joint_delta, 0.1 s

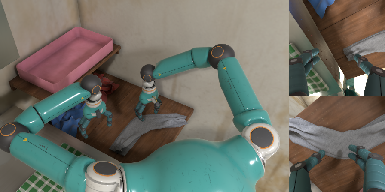R joints 125 36 -115 84 -60 61 136, 513 -42 880, -3 -1 -100, -24 97 0, 59, tips 0 -39 145, 12 37 146, -12 37 146. L joints 87 69 -56 117 -87 97 -8, 431 204 950, 0 1 -100, 24 -97 -1, 90, tips 0 54 146, 12 -53 147, -12 -53 147. Torso joints 442. Base. Camera -352 259 1848, 70 -22 -68, -29 -96 2

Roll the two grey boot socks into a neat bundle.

R503484497487507488561501t500500500i500500500m500500500 L498516509493511497540501t500500500i500500500m500500500 B500500500
